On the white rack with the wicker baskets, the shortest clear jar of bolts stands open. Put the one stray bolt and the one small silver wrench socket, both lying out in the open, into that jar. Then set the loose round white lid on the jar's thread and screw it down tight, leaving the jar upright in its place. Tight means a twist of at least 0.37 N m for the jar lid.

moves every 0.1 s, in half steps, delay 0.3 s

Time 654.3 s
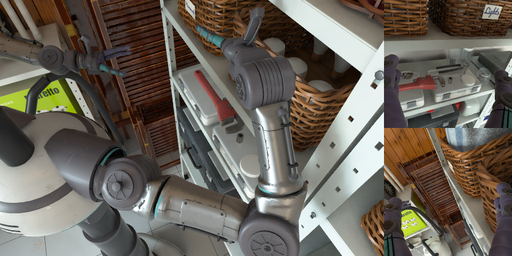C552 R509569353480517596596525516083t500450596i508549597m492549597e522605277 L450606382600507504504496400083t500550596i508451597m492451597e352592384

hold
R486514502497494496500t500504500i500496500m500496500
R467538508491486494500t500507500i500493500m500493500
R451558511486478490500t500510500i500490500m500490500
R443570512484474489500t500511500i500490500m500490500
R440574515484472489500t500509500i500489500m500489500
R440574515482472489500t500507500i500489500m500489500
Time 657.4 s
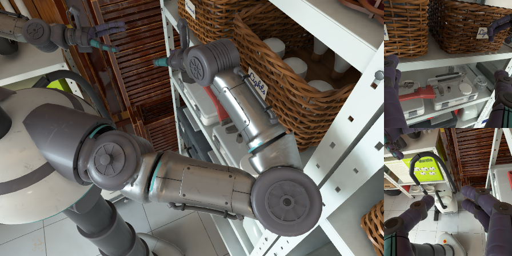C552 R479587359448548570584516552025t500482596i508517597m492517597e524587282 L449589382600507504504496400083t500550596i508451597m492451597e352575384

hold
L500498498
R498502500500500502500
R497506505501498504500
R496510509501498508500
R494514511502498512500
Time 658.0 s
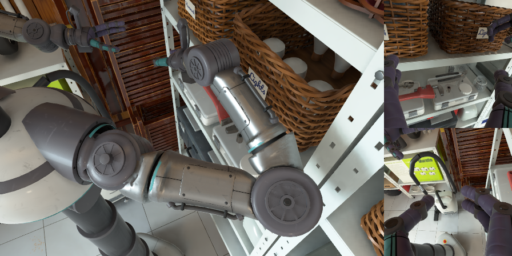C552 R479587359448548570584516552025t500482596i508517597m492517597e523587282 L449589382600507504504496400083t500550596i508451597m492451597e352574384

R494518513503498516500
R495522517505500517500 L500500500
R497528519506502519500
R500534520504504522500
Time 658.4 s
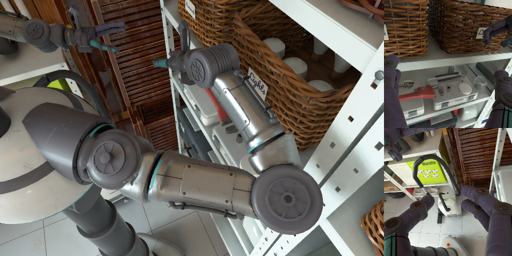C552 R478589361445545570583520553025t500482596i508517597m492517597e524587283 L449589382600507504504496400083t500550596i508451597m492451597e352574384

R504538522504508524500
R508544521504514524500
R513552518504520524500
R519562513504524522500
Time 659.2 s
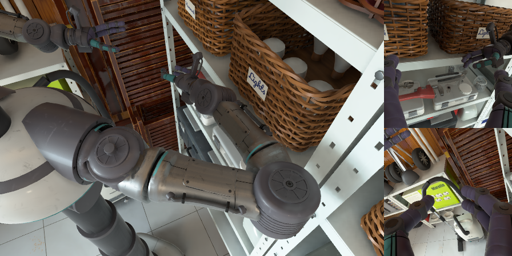C552 R480606369445522580580542543025t500482596i508518597m492518597e524590283 L450589382600507504504496400083t500550596i508451597m492451597e352574384

R537592469486542499500
R539592458482540493500
R537592449480538489500
R534588439475538486500
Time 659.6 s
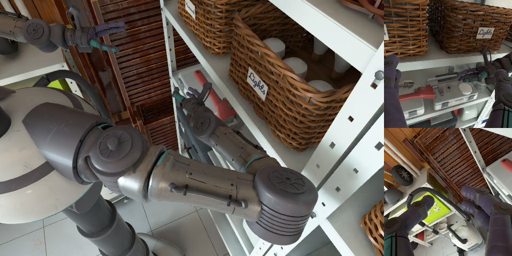C552 R487623368466522591585550519025t500482596i508518597m492518597e524592282 L450589382600507504504496400083t500550596i508451597m492451597e352574384

R530580432472534483500
R528570428472530481500
R523562427472526481500
R519552427474522482500
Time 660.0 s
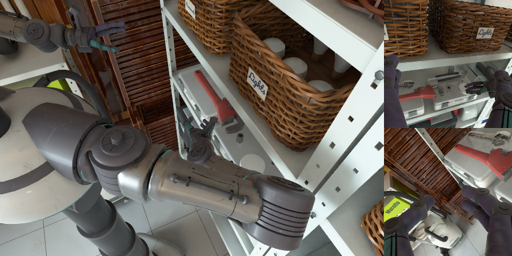C552 R496643358495537593589544487025t500482596i508518597m492518597e523594281 L450589382600507504504496400083t500550596i508451597m492451597e352574384

R516542432477518484500
R513532439477514484500
R509522450481510487500
R507516462486508490500
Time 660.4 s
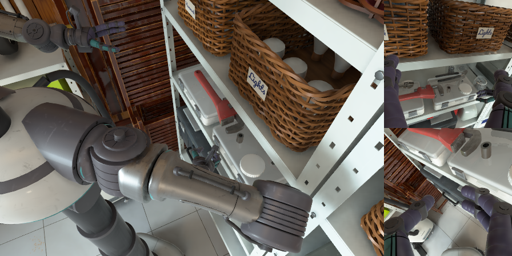C552 R502657342519554582589526463025t500482596i508518597m492518597e522595280 L450589382600507504504496400083t500550596i508451597m492451597e352574384

R506510475491504494500
R502504487495502497500
hold
hold
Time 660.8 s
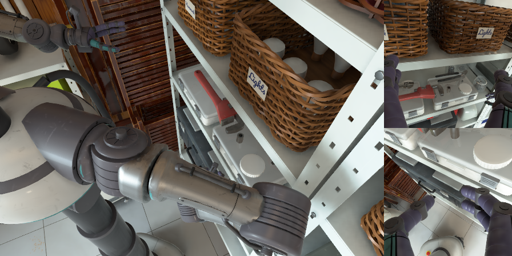C552 R504662331531562572587511453025t500482596i508518597m492518597e522595279 L450589382600507504504496400083t500550596i508451597m492451597e352574384

R500500500
R502500502500500498500
R509502504497500496500
R518504509497502494500
R527506513499504492500
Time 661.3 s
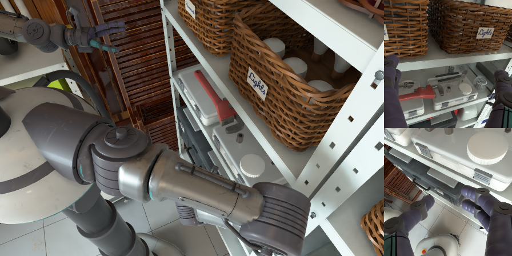C552 R505663330533563571587509452025t500482596i508518597m492518597e522595278 L450589382600507504504496400083t500550596i508451597m492451597e352574384

R536508522498506488500
R544508529496508489500e506506521
R549508534496512489500e503510518
R551506536498514488500e502514520
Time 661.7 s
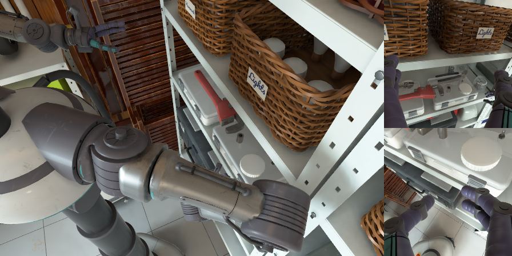C552 R509664332537562569587504450025t500482596i508518597m492518597e522595280 L450589382600507504504496400083t500550596i508451597m492451597e352574384

R554506539500518488500e502518522
R554504541500522490500e502520524
R552504541501524494500e500526520
R549502538502526498500e499524516
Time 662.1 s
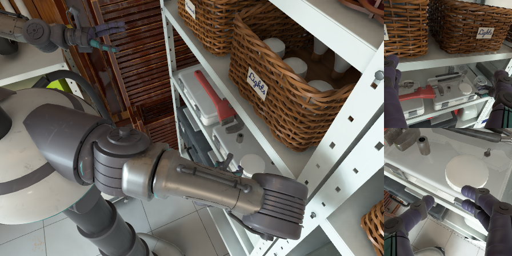C552 R520666339549559564582495443025t500482596i508518597m492518597e524598284 L450589382600507504505496400083t500550596i508451597m492451597e352575383

R548504530500530502500e499522514
R545504522501532506500e496524513
R539504515501530508500e495522507
R534504508501528508500e493524505
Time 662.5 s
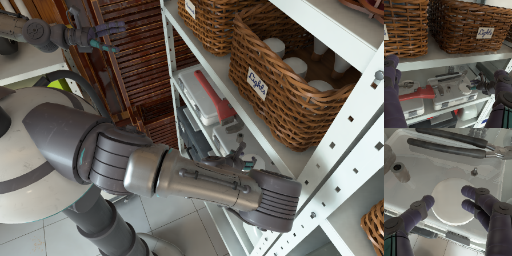C552 R531667348562557554570493429025t500482596i508518597m492518597e524603289 L450589382600507504504496400083t500550596i508451597m492451597e352574384

R529506503502526510500e492522501
R524506500502524510500e494518501
R518506499501518508500e496512501
R512504498501512506500e498506500
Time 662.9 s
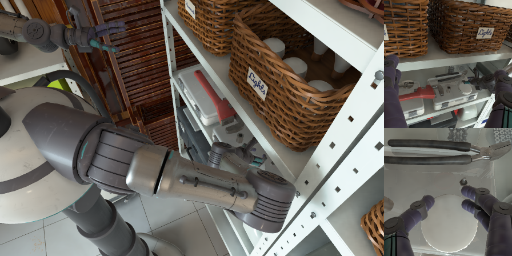C552 R539668350569561540553496415025t500482596i508518597m492518597e522608291 L450589382600507504504496400083t500550596i508451597m492451597e352574384

Re498504498
R502500498500502500500
hold
hold
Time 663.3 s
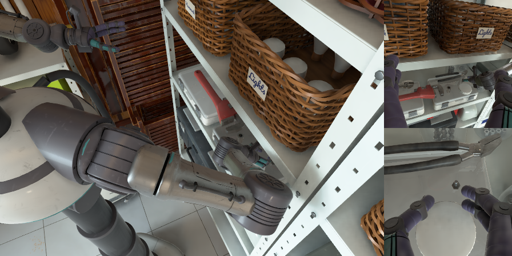C552 R543669350569564532542500409025t500482596i508518597m492518597e521610291 L450589382600507504504496400083t500550596i508451597m492451597e352574384

R517510503499500504500
R533522504497500509500
R538530505497500509500
R533532504497500507500
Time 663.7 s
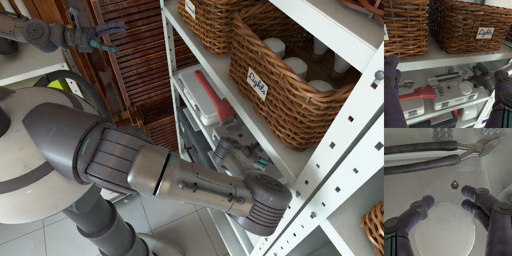C552 R543670350569565532542500409025t500482596i508518597m492518597e521611291 L450589382600507504504496400083t500550596i508451597m492451597e352574384

R525534504
R517532503
R511526502
R507520503
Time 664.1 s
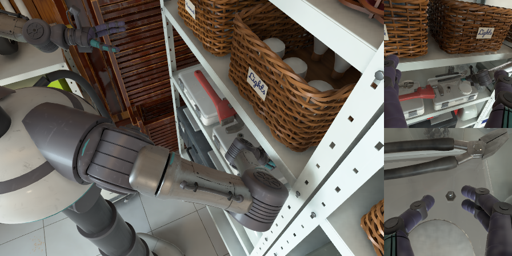C552 R551676351566569530542500409025t500482596i508518597m492518597e521613293 L450589382600507504504496400083t500550596i508451597m492451597e352574384

R502512502
hold
R500504500500500502500t500503500i500497500m500497500
Rt500505500i500495500m500496501
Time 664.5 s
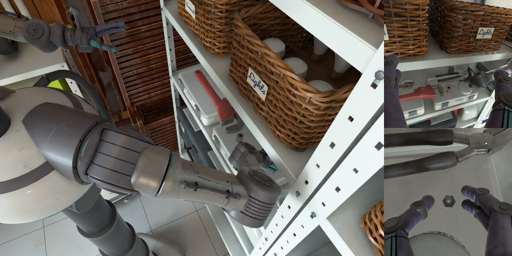C552 R553681352566569530542500409025t500482596i508518597m492517596e519617296 L449589382600507504504496400083t500550596i508451597m492451597e352574384

hold
Rt500505500i500495500
Rt500505500i500495500m500495500
Rt500505500i500495500
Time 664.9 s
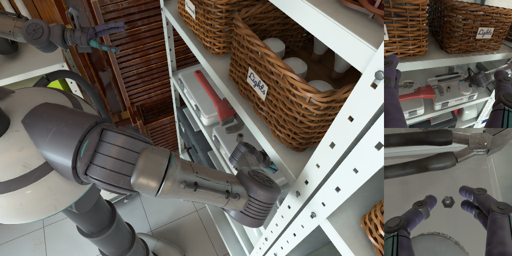C552 R553681352566569530542500409020t500485596i508515597m492517596e519617296 L449589382600507504504496400083t500550596i508451597m492451597e352574384

Rt500505500i500495500
Rt500499500i500500499
Rt500499500
Ri500500499
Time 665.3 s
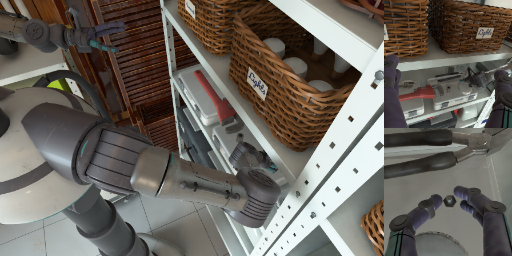C552 R553681351566569530542500409013t500489596i508511597m492516597e519617296 L449589382600507504504496400083t500550596i508451597m492451597e352574384

hold
Rt500504499i500499500m500498500
Rt500508497i500495499m500495499
Rt500511495i500492497m500491498
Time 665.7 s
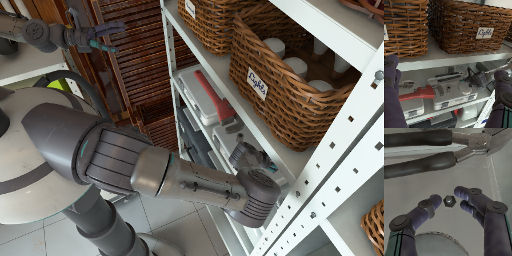C552 R553681351566569530542500409014t500488596i508511596m492516597e519617296 L449589382600507504504496400083t500550596i508451597m492451597e352574384

R498498502t500510495i500491496m500491497
R498486502i500490496m500491498
R502470498t500507497m500494498
R501460494501500496500t500505498i500493498m500496499
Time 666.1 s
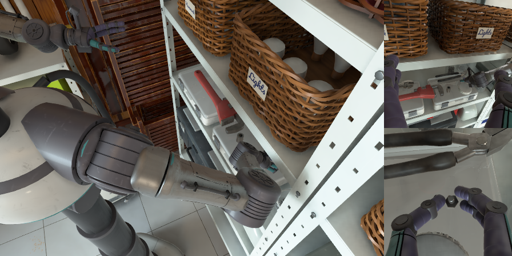C552 R553681352566569530542500409010t500492595i508511597m492515596e519617296 L449589382600507504505496400083t500550596i508451597m492451597e352574384

R500458488503500493500
R501462484504500491500
R504472487504500491500
R501486494
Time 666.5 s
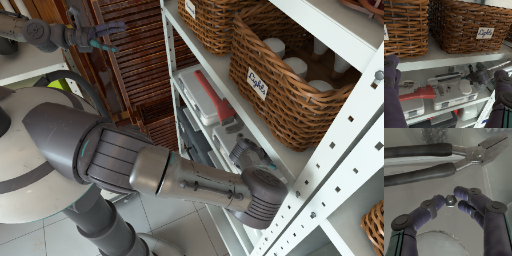C552 R553674351567568531542500409010t500491595i508511596m492514596e521612293 L449589382600507504504496400083t500550596i508451597m492451597e352574384

R500496498
hold
hold
R501500482500510500500
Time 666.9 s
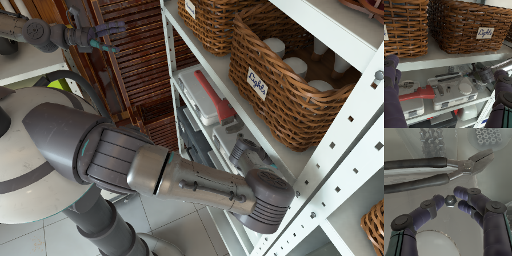C552 R553670349569564532542500409010t500491596i508511597m492514596e522609291 L450589382600507504504496400083t500550596i508451597m492451597e352574384

R501500461500520498500
R504500444500526498500
R505498438500530500500
R504498434500532500500
R505500436500532498500
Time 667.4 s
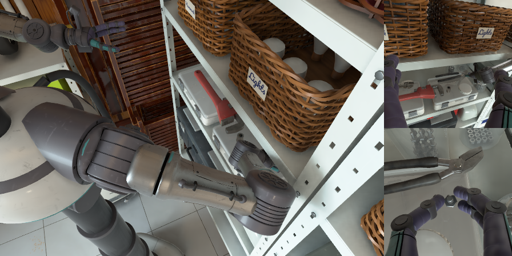C552 R554670345572564527535500406010t500491596i508511597m492514596e522608290 L450589382600507504504496400083t500550596i508451597m492451597e352574384

R504500444500528498500
R503500451500524498500
R502500457500520500500
R502500465500518500500
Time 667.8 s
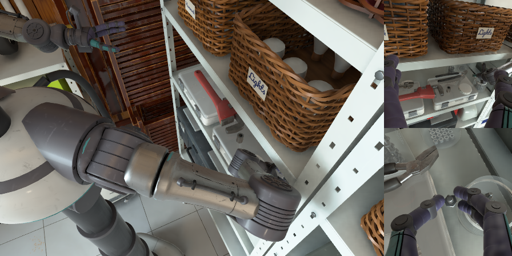C552 R555670331577563510514500401010t500491596i508511597m492514596e523604287 L450589382600507504504496400083t500550596i508451597m492451597e352574384

R501500482
R501498494
hold
hold
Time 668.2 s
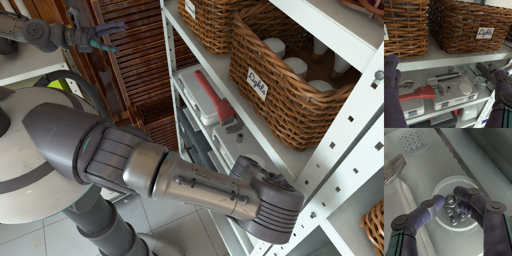C552 R556670322578563498498500400010t500491596i508511597m492514596e523602285 L450589382600507504504496400083t500550596i508451597m492451597e352574384

R513508502
R525516504e496520503
R529520503i500492497
R523522502
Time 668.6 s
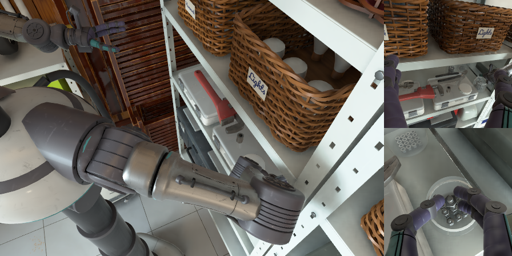C552 R556670321578563497497500400010t500491596i508511597m492514596e523602285 L450589382600507504504496400083t500550596i508451597m492451597e352574384

R514520501
R506520501t500504499i500494498m500497500
R500512500t500502500i500498500m500499500
Rt500500499i500501500m500501500
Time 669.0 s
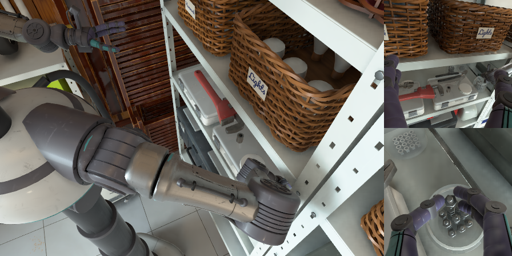C552 R561674322578563497497500400010t500491596i508510596m492514596e522606286 L450589382600507504505496400083t500550596i508451597m492451597e352574384

Rt500500499
Rt500499500i500501500m500501500
Rt500499500i500501500m500501500
Rt500497500i500503500m500503500
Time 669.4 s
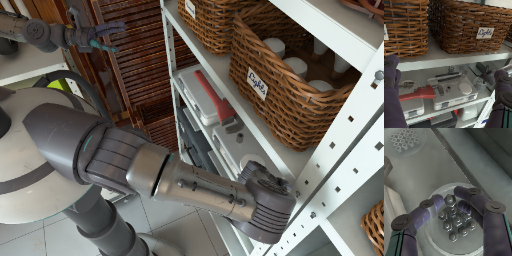C552 R562677322578563497497500400011t500490596i508511597m492514596e522608287 L450589382600507504504496400083t500550596i508451597m492451597e352574384

Rt500497500
Rt500495500i500503500m500502500
Rm500500501
R498498498t500497500
